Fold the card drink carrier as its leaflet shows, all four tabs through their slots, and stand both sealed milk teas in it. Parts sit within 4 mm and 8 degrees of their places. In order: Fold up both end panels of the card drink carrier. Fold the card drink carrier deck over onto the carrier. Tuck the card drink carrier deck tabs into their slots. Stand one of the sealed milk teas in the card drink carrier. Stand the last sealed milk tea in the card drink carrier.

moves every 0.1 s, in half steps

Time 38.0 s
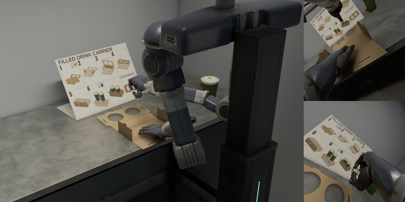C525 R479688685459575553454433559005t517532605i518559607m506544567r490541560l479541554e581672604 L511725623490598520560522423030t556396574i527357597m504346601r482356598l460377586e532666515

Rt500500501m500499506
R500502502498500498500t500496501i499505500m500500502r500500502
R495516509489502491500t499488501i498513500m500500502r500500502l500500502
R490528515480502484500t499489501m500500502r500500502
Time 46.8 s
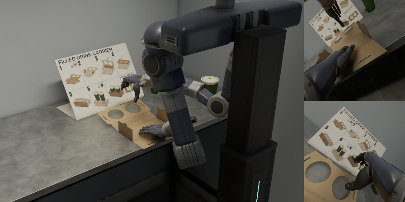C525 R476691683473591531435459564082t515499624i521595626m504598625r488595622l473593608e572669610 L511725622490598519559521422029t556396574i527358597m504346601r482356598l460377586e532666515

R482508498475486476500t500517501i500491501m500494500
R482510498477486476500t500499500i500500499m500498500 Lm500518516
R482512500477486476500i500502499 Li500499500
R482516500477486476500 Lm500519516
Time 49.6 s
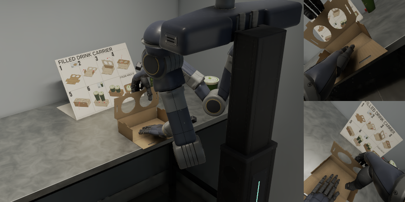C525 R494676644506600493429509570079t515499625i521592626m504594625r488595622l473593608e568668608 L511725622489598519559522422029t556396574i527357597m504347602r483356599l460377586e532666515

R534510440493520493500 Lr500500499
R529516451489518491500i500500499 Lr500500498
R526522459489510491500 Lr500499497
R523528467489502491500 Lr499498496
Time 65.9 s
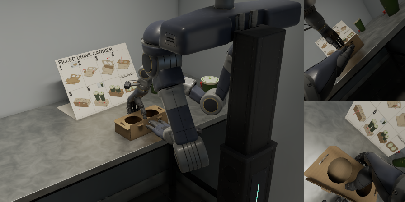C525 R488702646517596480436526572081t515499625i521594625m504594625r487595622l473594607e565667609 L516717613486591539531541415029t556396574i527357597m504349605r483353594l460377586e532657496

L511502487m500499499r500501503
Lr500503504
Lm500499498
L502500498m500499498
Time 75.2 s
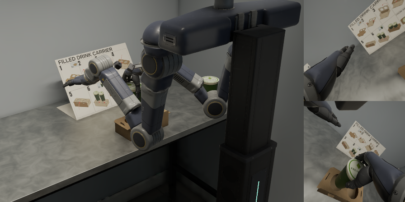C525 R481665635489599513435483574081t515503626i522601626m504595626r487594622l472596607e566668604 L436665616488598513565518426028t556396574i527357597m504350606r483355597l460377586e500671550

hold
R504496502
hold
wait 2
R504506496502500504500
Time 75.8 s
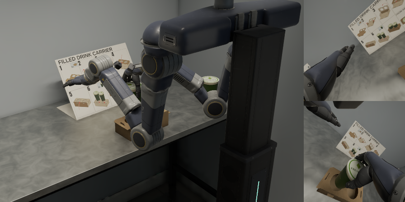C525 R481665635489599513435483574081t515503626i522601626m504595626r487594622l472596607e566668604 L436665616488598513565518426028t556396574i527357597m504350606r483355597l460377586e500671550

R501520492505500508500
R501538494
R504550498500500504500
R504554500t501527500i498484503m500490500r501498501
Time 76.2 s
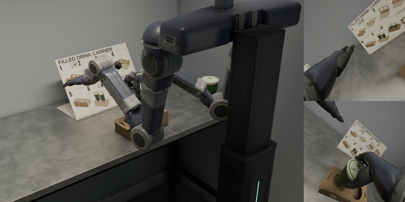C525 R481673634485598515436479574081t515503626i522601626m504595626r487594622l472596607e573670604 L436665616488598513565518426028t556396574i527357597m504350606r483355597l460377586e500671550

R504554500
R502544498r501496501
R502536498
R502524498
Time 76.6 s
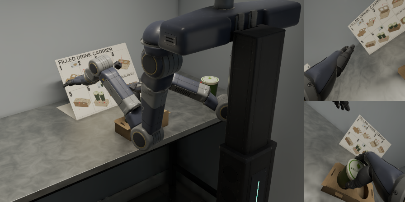C525 R481684634484598514436479574081t515502626i521601626m503595627r487594623l472596607e578671603 L436665616488598513565518426028t556396574i527357597m504350606r483355597l460377586e500671550

R504516500
R504508500
R504504500
hold
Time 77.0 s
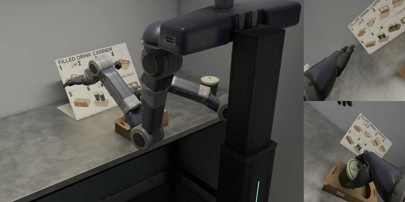C525 R481687634484598515436478574081t515502626i521601626m503594627r487594623l472596607e580672603 L436665616488598513565518426028t556396574i527357597m504350606r483355597l460377586e500671550

Rt500527499i500484503m501490499r500497500
hold
hold
R502504500t500514501i499492502m500495500r500499500
Rt500501500i499500500m499500500r500501500
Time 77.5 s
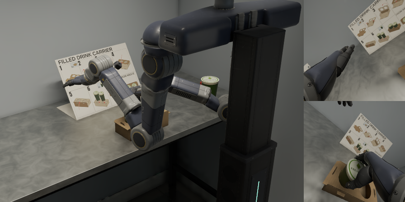C525 R481687634484598515436478574081t515502626i522601626m504594626r487593622l472596607e580672603 L436665616488598513565518426028t556396574i527357597m504350606r483355597l460377586e500671550

R504502500t500499500i499501499m500502500r500502500l500501499
Rt500498500i500502499m500503500r500503500l500503499
Rt500497500m500504500r500504500l500504498
Rt500493499m500508500r500510500l500507497
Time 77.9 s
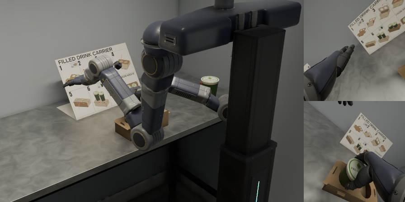C525 R481687634484598515436479574088t515498625i521604624m503598626r487597622l472599605e580672603 L436665616488598513565518426028t556396574i527357597m504350606r483355597l460377586e500671550

Rt500491498i500501500m500508499l500506497
Rt500491497i500501500r501507499
Rt500494498m501503499
Rt500498500
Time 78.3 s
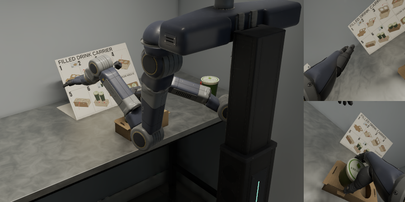C525 R481687634484598515436479574096t515488623i521606624m504606625r488606622l472604602e580672603 L436665616488598513565518426028t556396574i527357597m504350606r483355597l460377586e500671550

hold
hold
hold
hold
R502492500
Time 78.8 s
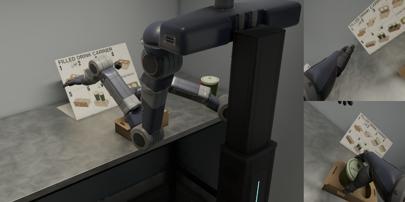C525 R481687634484598515436479574096t515488623i521606624m504606625r488607622l472604602e580672603 L436665616488598513565518426028t556396574i527357597m504350606r483355597l460377586e500671550

R502480500
R504452500
R504420502
R520416518
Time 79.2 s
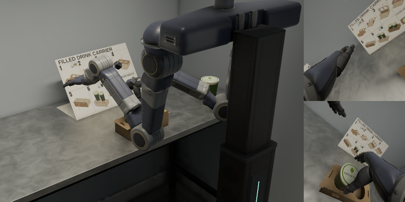C525 R482674635484598515436478574096t515488623i521605624m504606625r488607622l472604602e576671604 L436665616488598513565518426028t556396574i527357597m504350606r483355597l460377586e500671550

R545440544
R565468562500500498500
R576486571
R578496574
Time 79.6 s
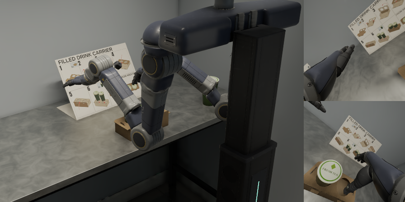C525 R496668649485598514436479574096t515488623i521605624m504606625r488607622l472604602e579671605 L436665616488598513565518426028t556396574i527357597m504350606r483355597l460377586e500671550

R574500577
R571500579500500498500
R567500582
R567500582
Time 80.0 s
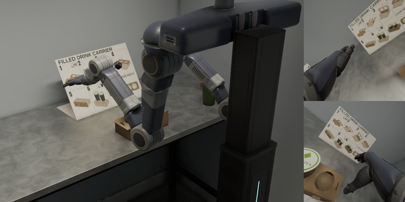C525 R510669667486598514436480574096t515488623i521605624m504606625r488607622l472604602e584672606 L436665616488598513565518426028t556396574i527357597m504350606r483355597l460377586e500671550

R569498579
R572498575500502498500
R578498570e487498509
R583498566e487498509
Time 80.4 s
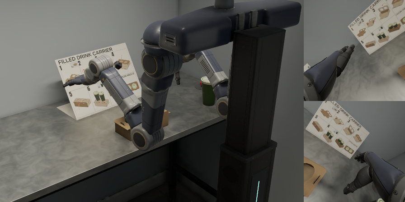C525 R527669684487598514436481574096t515488623i521605624m504606625r488607622l472604602e583672608 L436665616488598513565518426028t556396574i527357597m504350606r483355597l460377586e500671550

R587500559
R588500557
R588502555500500498500
R592506551
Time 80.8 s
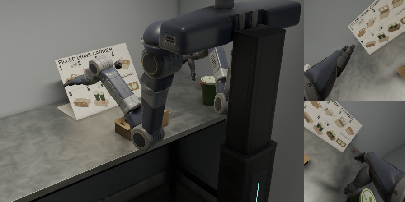C525 R546669697487598513436482574096t515488623i521605624m504606625r488607622l472604602e581671612 L436665616488598513565518426028t556396574i527357597m504350606r483355597l460377586e500671550

R595510542
R598514534500500498500
R600518530
R587516525
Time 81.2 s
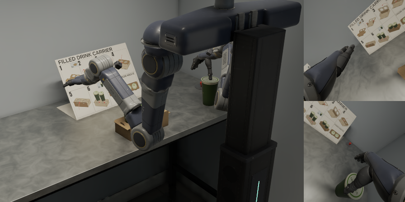C525 R567673705488598513435482574096t515488623i521605624m504606625r488607622l472604602e581670618 L436665616488598513565518426028t556396574i527357597m504350606r483355597l460377586e500671550

R564510519
R539506512
R523504506500502498500
R510500501
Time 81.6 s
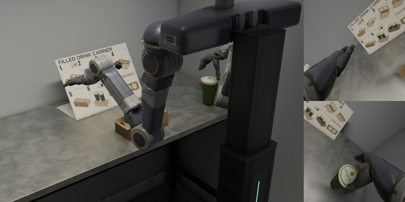C525 R575674708488598513436483575096t515488623i521605624m504606625r488607622l472604602e581669622 L436665616488598513565518426028t556396574i527357597m504350606r483355597l460377586e500671550

R504500498
hold
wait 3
R500498498
R498498496
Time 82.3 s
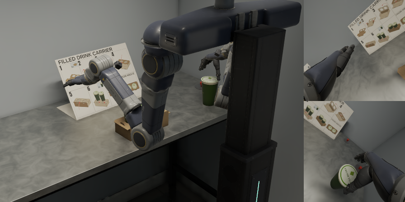C525 R575674708489599513436483575096t515488623i521605624m504606625r488607622l472604602e581669622 L436665616488598513565518426028t556396574i527357597m504350606r483355597l460377586e500671550

hold
hold
hold
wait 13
R502516498
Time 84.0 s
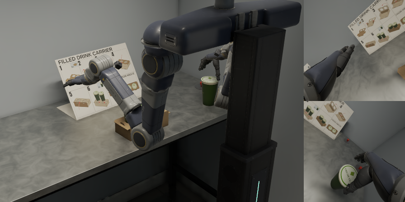C525 R574674707489598513436483575096t515488623i521605624m504606625r488607622l472604602e581669622 L436665616488598513565518426028t556396574i527357597m504350606r483355597l460377586e500671550

R502534498
R502546498
R502550498
R500542496
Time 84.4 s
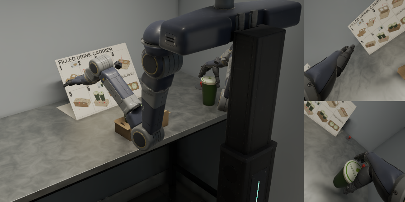C525 R575685707489599513436483575096t515488623i521605624m504606625r488607622l472604602e583671617 L436665616488598513565518426028t556396574i527357597m504350606r483355597l460377586e500671550

R500528498
R502514498
R502504498
hold
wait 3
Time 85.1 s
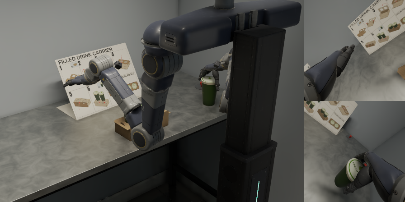C525 R575688707489599513436483575096t515488623i521606624m504606625r488607622l472604602e584671615 L436665616488598513565518426028t556396574i527357597m504350606r483355597l460377586e500671550

hold
Rt500505501i500497501m500498500r500498500l500499501
Rt500514501i500487501m500490500r500490500l500493504
Rt500515501i500497501m500488500r500488500l500492504
Rm500488500r500489500l500492504
Rt500502500i499498500m500501500r500495500
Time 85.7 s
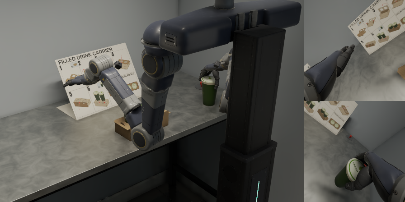C525 R575688707489599513436483575084t515500624i522603625m504595625r488594622l472596606e584671615 L436665616488598513565518426028t556396574i527357597m504350606r483355597l460377586e500671550

Rt500513501i499483502m500499500
Rt501528500i499478502m500495500
Rt501536497i499479501m500492500
Rt501536497
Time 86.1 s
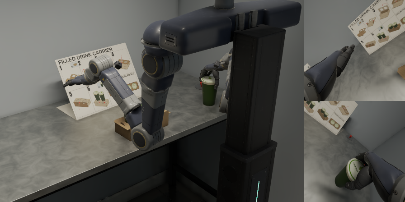C525 R575688707489599513436483575078t515502625i521596625m504594625r488593622l472594607e584671615 L436665616488598513565518426028t556396574i527357597m504350606r483355597l460377586e500671550

R500490500t502537496i499479501m500491500r500497500l501498501
R500478500
R500446500r500495500
R500408498
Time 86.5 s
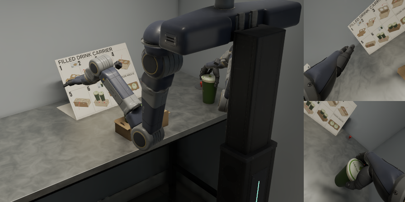C525 R575683708489599513436483575077t516503625i521595625m504594626r488592622l473592608e583671617 L436665616488598513565518426028t556396574i527357597m504350606r483355597l460377586e500671550

R487394491e469480553
R468402485e469480545
R441432478e476490517
R417466470e484502486
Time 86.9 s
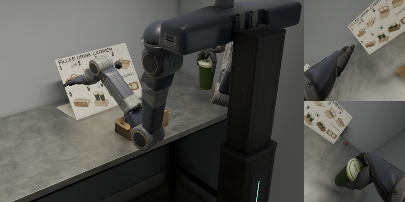C525 R568664705489599513436483575077t516503625i521595625m504594626r487592622l473592608e578668625 L436665616488598513565518426028t556396574i527357597m504350606r483355597l460377586e500671550

R404486462e492510465
R405494458e498510460
R407498453e500510462
R408500449t501537495r500495500e502508466
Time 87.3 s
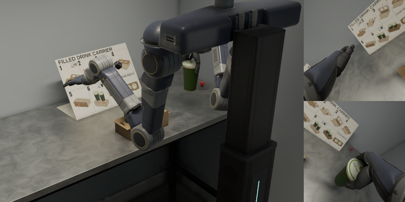C525 R547663696489599513436483575077t516503625i521595625m504594626r487592622l473592608e577670617 L436665616488598513565518426028t556396574i527357597m504350606r483355597l460377586e500671550

R412500445e505508469
R415498440e505506473
R419498436e504504477
R421498432500498500500
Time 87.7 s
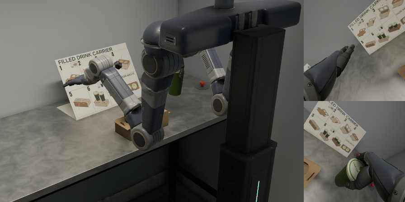C525 R528664684489599513436483575076t516503625i521595625m504594626r487591622l473592608e579671611 L436665616488598513565518426028t556396574i527357597m504350606r483355597l460377586e500671550

R424498427
R430498425
R434500422
R437500418t500536495r501495500
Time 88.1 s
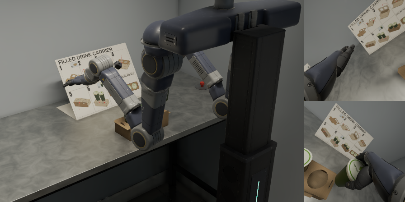C525 R511664667489599513435483574076t516503625i521595625m504594626r487591622l473592608e579671607 L436665616488598513565518426028t556396574i527357597m504350606r483355597l460377586e500671550

R450498427
R464498441
R476498458
R483498470t500535496i499481501
